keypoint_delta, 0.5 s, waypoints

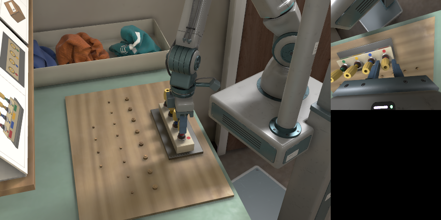R 49 757 863, 1 100 0, 9 0 -100, 33. Base. Camera 867, 0 63 78, 100 0 0

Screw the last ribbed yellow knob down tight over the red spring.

R500500501502500484499500514 B500500500
